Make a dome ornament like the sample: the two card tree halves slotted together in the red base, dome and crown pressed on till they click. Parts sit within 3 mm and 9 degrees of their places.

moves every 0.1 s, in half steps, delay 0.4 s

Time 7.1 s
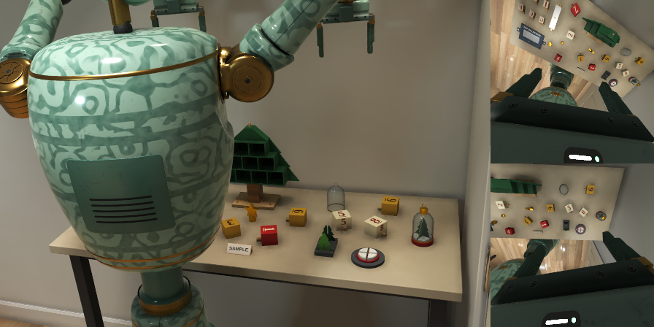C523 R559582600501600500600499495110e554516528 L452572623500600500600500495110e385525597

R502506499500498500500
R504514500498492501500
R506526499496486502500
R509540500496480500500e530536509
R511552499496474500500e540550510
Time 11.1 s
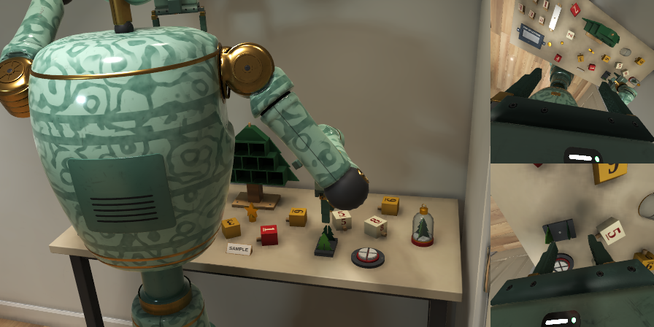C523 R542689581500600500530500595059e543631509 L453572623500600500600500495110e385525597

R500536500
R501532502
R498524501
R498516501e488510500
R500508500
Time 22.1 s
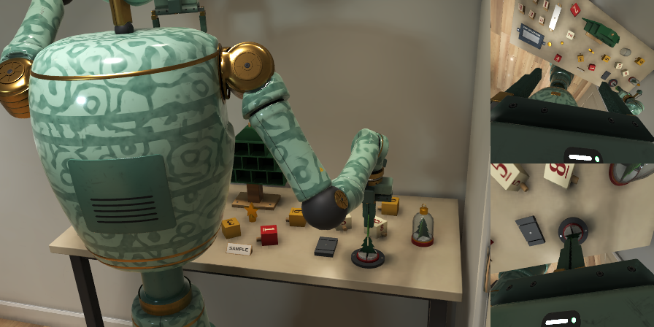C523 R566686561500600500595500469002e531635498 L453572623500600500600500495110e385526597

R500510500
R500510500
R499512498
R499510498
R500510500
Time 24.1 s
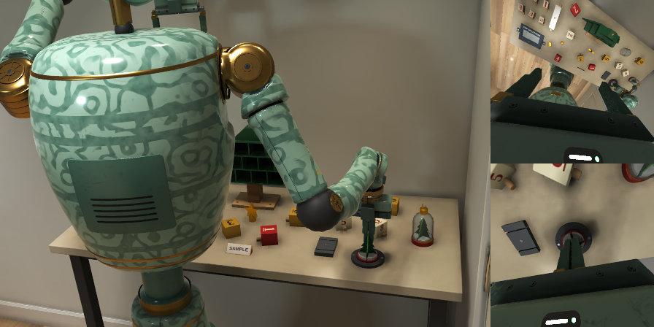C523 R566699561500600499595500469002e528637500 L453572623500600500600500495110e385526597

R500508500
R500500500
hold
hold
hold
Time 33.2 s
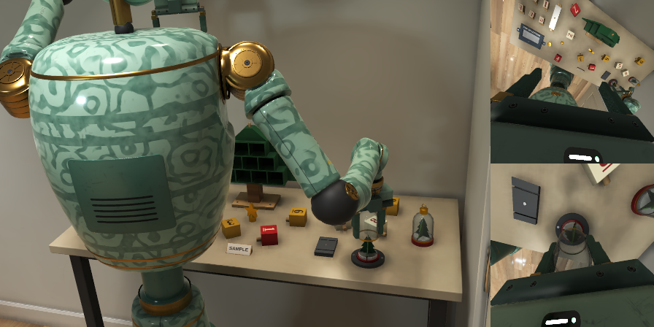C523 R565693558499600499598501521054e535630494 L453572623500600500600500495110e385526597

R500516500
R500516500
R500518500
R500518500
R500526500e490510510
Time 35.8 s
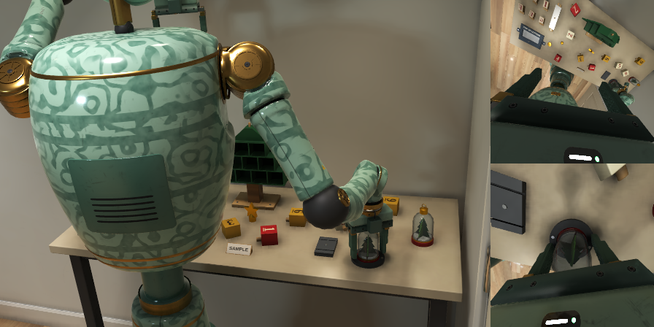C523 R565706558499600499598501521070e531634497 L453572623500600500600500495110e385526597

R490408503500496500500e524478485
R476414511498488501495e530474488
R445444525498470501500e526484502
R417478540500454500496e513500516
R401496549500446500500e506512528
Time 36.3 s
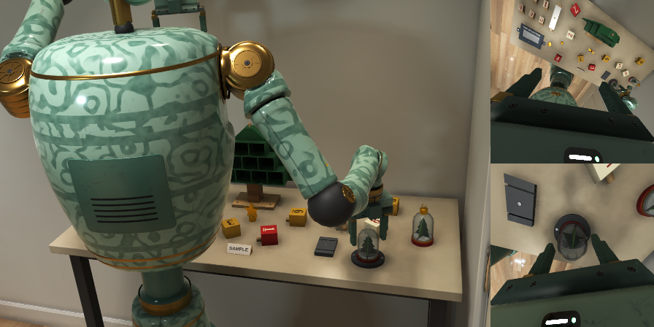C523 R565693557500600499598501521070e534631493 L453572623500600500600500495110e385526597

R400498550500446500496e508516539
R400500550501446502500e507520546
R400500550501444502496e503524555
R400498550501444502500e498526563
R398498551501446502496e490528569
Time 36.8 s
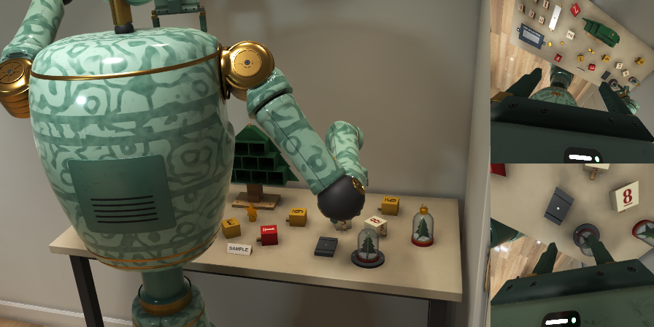C523 R549681566501600499587500550061e538628495 L453572623500600500600500495110e385526597

R398500551501446502500e481530574
R400500550501446502496e472530579
R400498550500446500500e463530579
R400498550501446502496e456526578
R400498550501446502500e451522577
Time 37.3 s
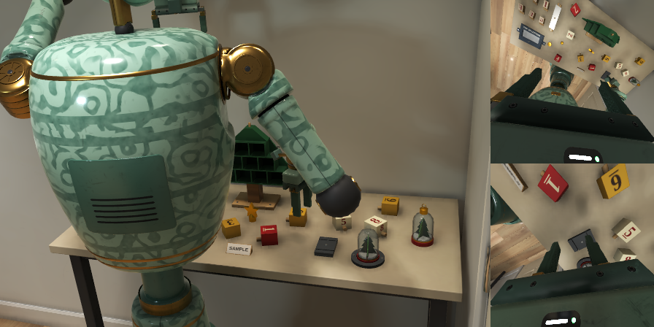C523 R522681579501600499552501585049e538635510 L453572623500600500600500495110e386526597

R401498549501446502496e446518577
R400498550501446502500e442514577
R400498550501446502495e438508575
R400498550501446502500e437500573
R400498550501446502496e436494571
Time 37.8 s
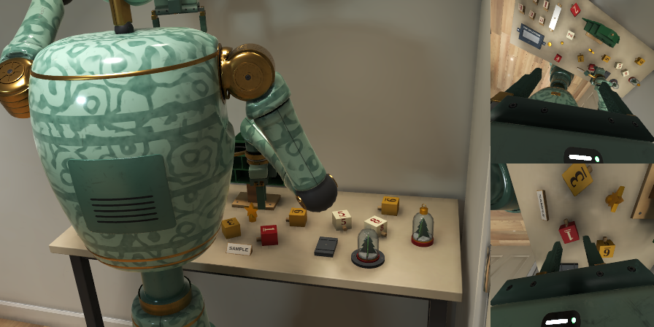C523 R496681593501600499504501600041e528642531 L453572623500600500600500495110e386526597

R401498549503448501500
R401500549503448501496
R400500550501446502500
R401500549501446502497
R410504544501450502500
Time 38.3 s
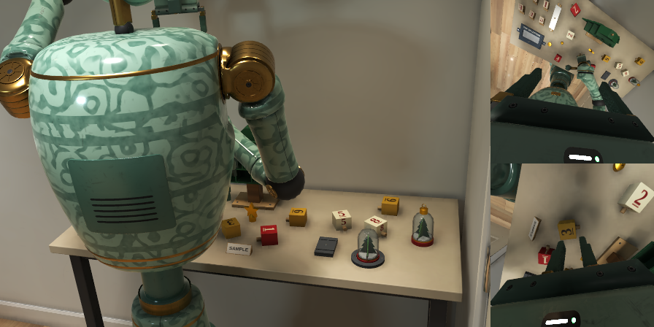C523 R469681607501600499454501589028e511643552 L453572623500600500600500495110e386526597

R424514537501454502500
R446532527501464502500
R467548518502472504500
R482554510502480504500
R494554501501486502500
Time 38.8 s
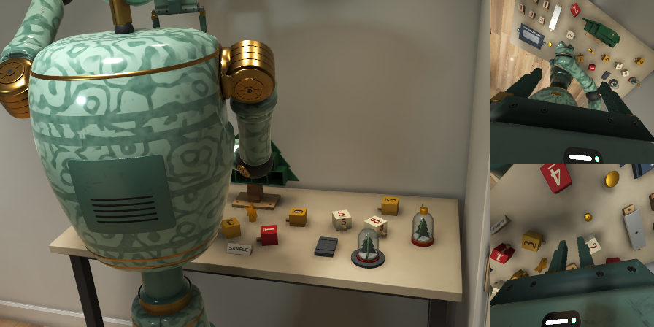C523 R443682620501600499418501557021e494636571 L453572624500600500600500495110e386526597

R499542498501492502500
R499528498501496502500
R500514500501498502500
hold
hold
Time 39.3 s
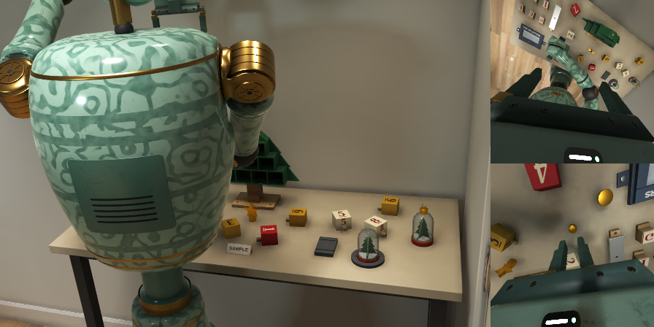C523 R434694624501600500406501534021e487631576 L453572624500600500600500495110e386526597

hold
R499504498500510500500
R498510496500522500500
R495516496499532503500
R494520494499534503496
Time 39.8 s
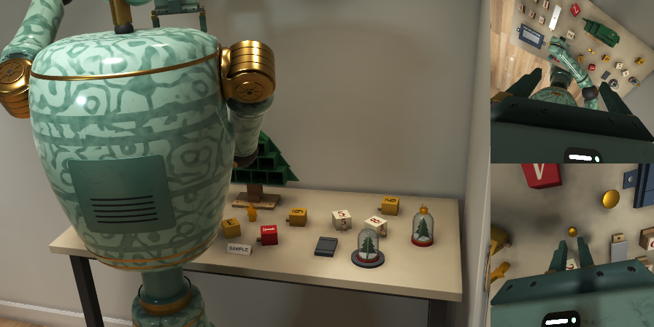C523 R434697624500600500405500532021e487631575 L453572624500600500600500495110e385526597

R497522495500526500500
R501522497500516500500
R499520498500508500500
R500516500500502500483
hold
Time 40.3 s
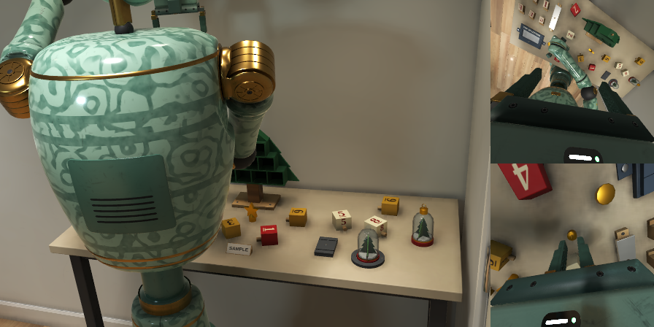C523 R434701623499600500414499550017e485632574 L453572624500600500600500495110e385526597

R500500500
R500486500500502500500
R500466500500506500500
R501440497500510500500
R503420496500512500500
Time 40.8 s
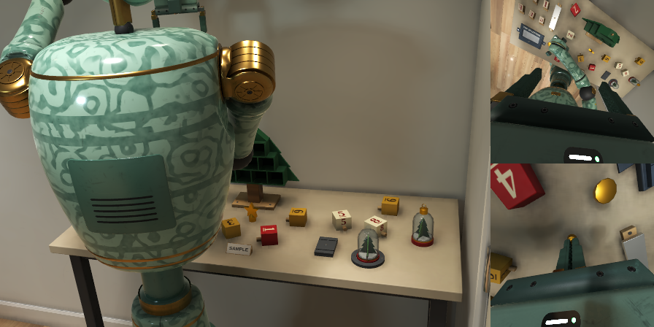C523 R434705623499600500418500557003e484632574 L453572623500600500600500495110e385526597

R507404496500514500500
R516400491499518498500
R545422478499522498500
R573452463499524498500e536534453
R593478454497524499500e549538439
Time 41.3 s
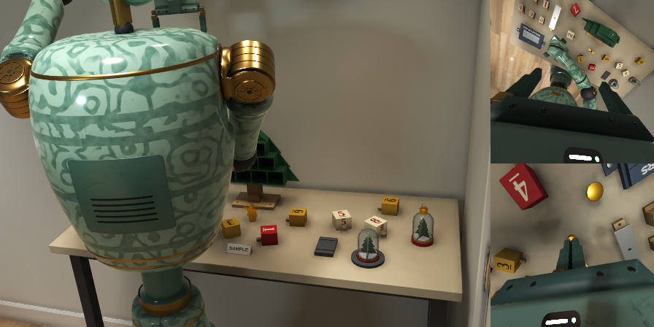C523 R434693623499600500422499562003e486633573 L453572623500600500600500495110e385526597

R600494450497524499500e556534435
R600502450499524498500e577524445
R599502448499522498500e608506464
R601502447497522499500e633486477
R601502447497524499500e630476470
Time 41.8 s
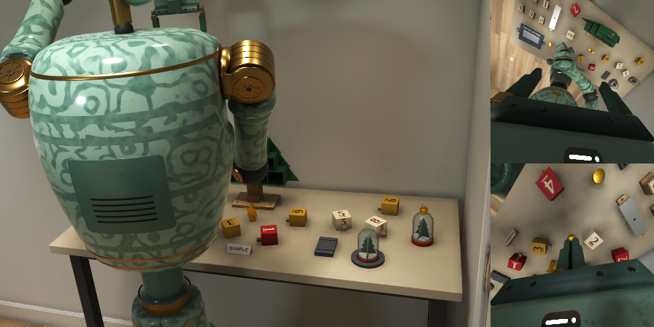C523 R447676616499600500435499576003e494640564 L453572623500600500600500495110e385526597

R599502448497524499500e606478452
R599502448497522499500e588480436
R599502448497522499500e581478427
R599502448498524501500e578470421
R599502448498524501500e572462420
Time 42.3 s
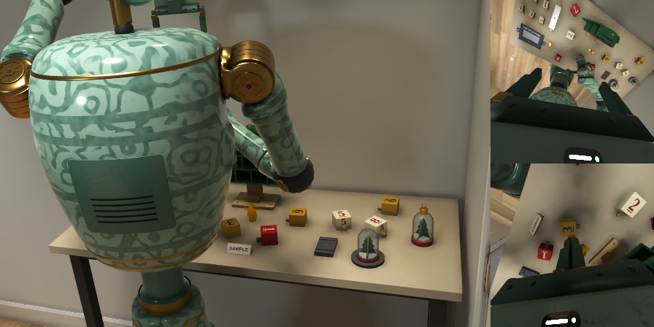C523 R474676603499600501453499588003e522640552 L453572624500600500600500495110e385526597

R600502450499522498500e568454420
R599502451499522498500e561448419
R598500449499522498500e555442420
R598500449499522498500e547438420
R599502451500524500500e535438422
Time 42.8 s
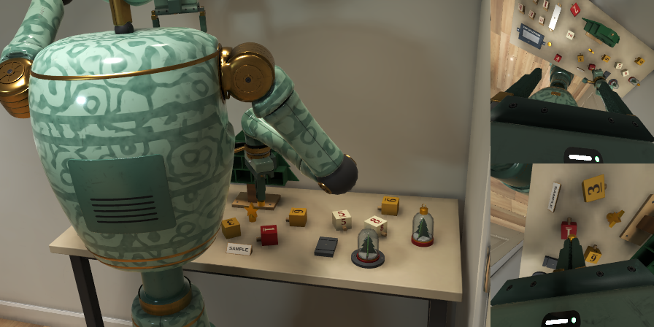C523 R500676589499600500473499596003e544633533 L453572623500600500600500495110e385526597

R597502452500524500500e521444421
R599500451499522498500e506454424
R599500451499522498500e484476424
R597502452499524498500e472490431
R594502451499524498500e474490444
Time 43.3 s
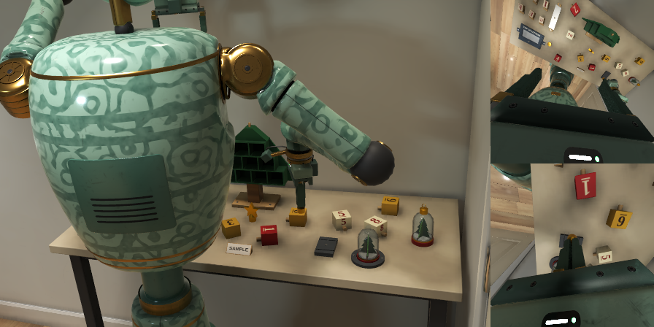C523 R524676577499600500492500600003e558618510 L453572623500600500600500495110e385526597

R589502454499522498500e480490459
R571506464497520499500e485496472
R551510472497518499500
R528510485500514500500
R511510494500512500500
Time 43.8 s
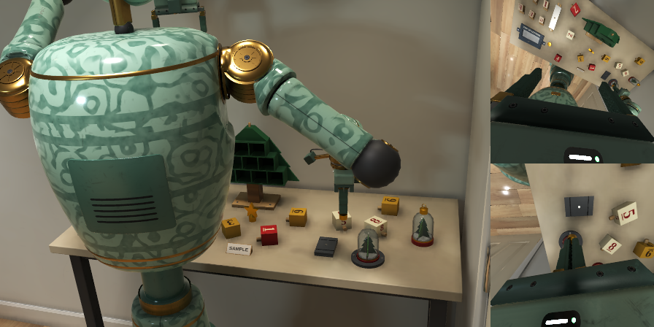C523 R553676563499600501515499599003e554610492 L453572623500600500600500495110e385526597

R502508499
hold
hold
hold
hold
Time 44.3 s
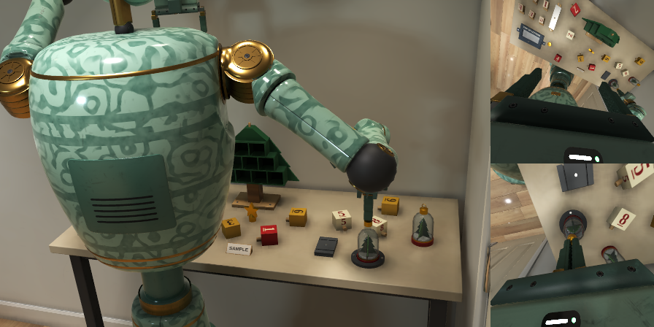C523 R565679557499600500530500595003e552610487 L453572623500600500600500495110e385526597

R499502503
R501508506
R501512506
R500514500
R501522497
R502528499500502500500
R502534499
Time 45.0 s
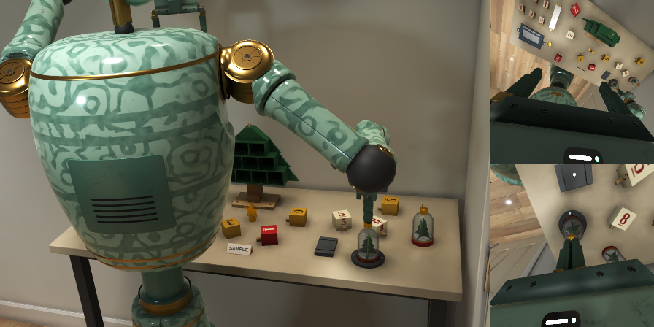C523 R565680558499600500531500595003e552611488 L453572623500600500600500495110e385526597

R502538499
R502528504
R500524500
R500526500
R502524499
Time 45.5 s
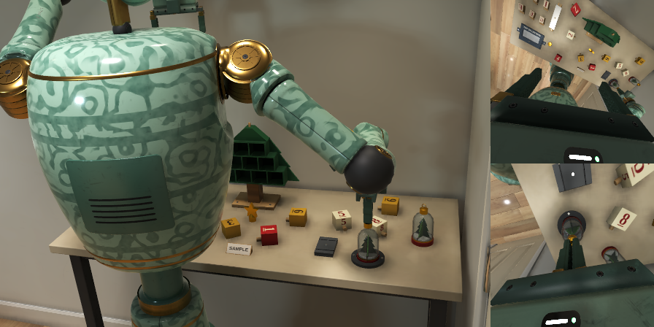C523 R565682557500600500531500595004e551612489 L452572623500600500600500495110e385526597

R502514499
R500504500
R500496500
R500492500
R499492498
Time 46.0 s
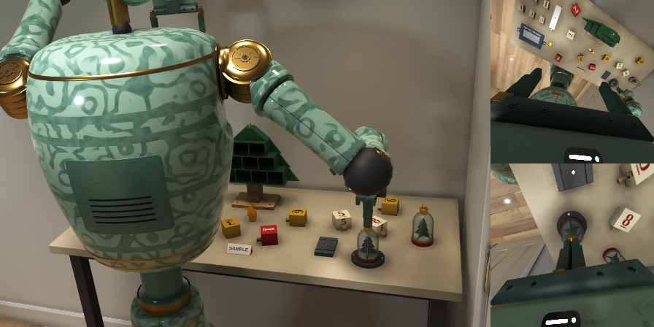C523 R565684558501600500531500595003e551613489 L452572623500600500600500495110e385526597

hold
R500496500
hold
hold
R500504500e493508499
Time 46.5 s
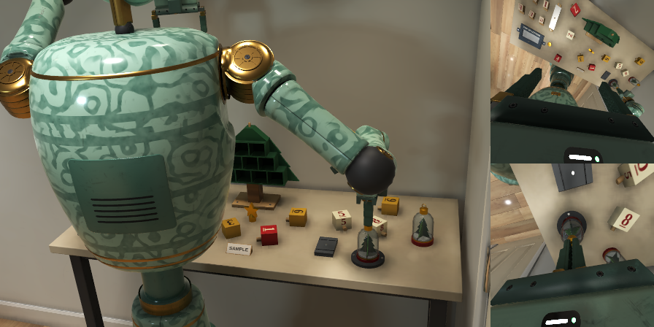C523 R565683558500600500531500595003e551612489 L453572623500600500600500495110e385526597

R500508500500500500515
hold
hold
hold
R499496498502500499507
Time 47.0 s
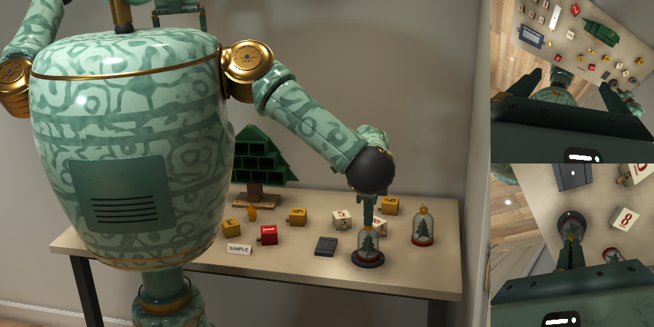C523 R565683558500600500531500595003e551612489 L453572623500600500600500495110e385526597

R499482498
R499462498500500500519
R499438498
R499422498498498501519e520464491
R499424498e508482493
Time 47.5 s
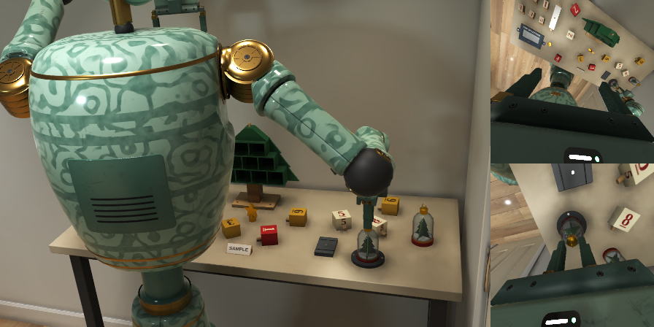C523 R565683558500600500531500595025e550613489 L453572623500600500600500495110e385526597

R499434498500500500507e504490498
R500452500e504492498
R500470500e503498501
R500486500e501502502
hold
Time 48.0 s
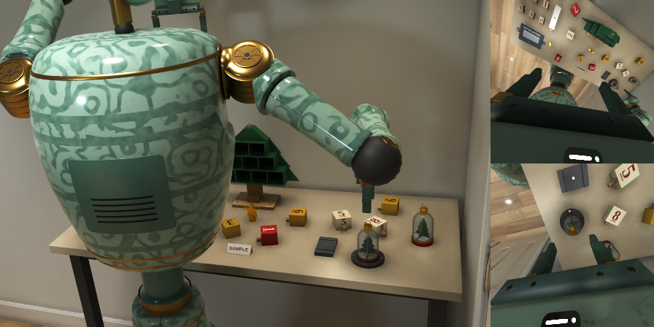C523 R565667558500600500531500595063e554606486 L453572623500600500600500495110e385526597

hold
hold
hold
hold
hold
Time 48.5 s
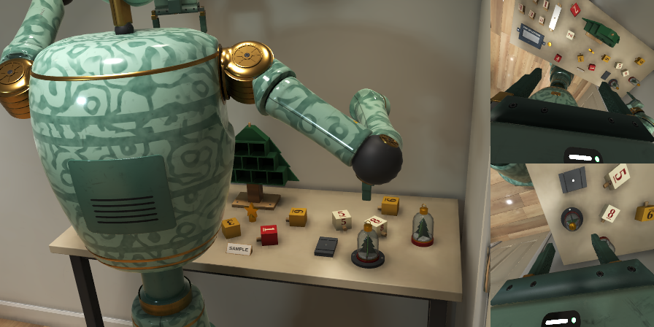C523 R565660558500600500531500595070e554606486 L453572623500600500600500495110e386526597

hold
hold
hold
hold
hold
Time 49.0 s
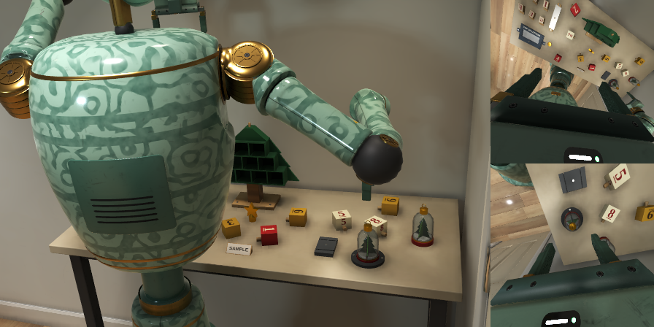C523 R565660558500600500531500595070e554606486 L453572623500600500600500495110e386526597

hold
hold
hold
hold
hold
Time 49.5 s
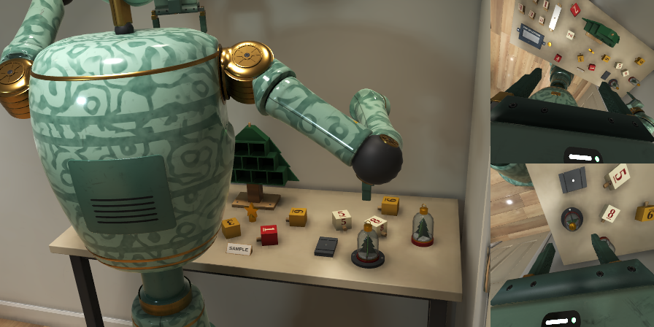C523 R565660558500600500531500595070e554606486 L453572623500600500600500495110e386526597

done
